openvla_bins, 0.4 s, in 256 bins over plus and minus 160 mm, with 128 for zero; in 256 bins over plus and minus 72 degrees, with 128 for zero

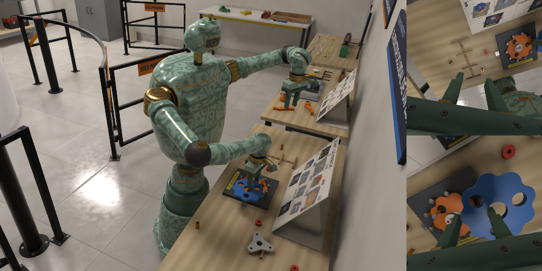R 214 201 1300, -3 84 54, -62 41 -67, 50. L 395 -139 1377, -4 84 55, -85 26 -46, 41. Base. Camera 968, 4 -84 -54

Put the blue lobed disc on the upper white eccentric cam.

160 92 187 128 136 133 94 128 128 128 128 128 128 94 128 128 128
